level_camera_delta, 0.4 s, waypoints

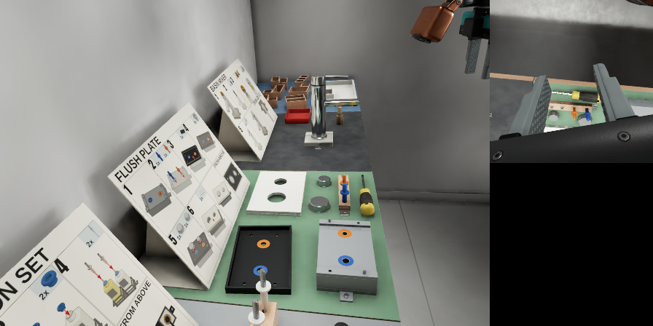R 498 233 805, -1 100 0, 12 0 -99, 44. Camera 552, -5 45 89, 99 10 0

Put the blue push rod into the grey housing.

R366593488507548520488
